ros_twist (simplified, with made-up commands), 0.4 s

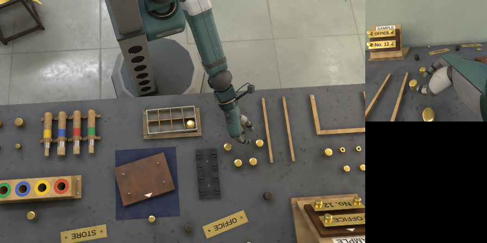R 192 -644 72, 58 -39 -72, -57 -82 0, 16, tips 15 25 124, 15 68 125, 6 43 74. Base. Camera -124 -823 1207, 9 25 -96, 95 -31 1

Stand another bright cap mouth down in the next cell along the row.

twist: {linear: {x: 0.024, y: -0.015, z: -0.017}, angular: {x: 0.02, y: 0.01, z: 0.05}}
gripper: {position: 0.016}
thumb: {thumb_x: 0.000, thumb_y: 0.000, thumb_z: 0.000}
index: {index_x: 0.000, index_y: 0.000, index_z: 0.000}
middle: {middle_x: 0.000, middle_y: 0.000, middle_z: 0.000}
cmd_vel: {linear: {x: 0.000, y: 0.000}, angular: {z: 0.000}}
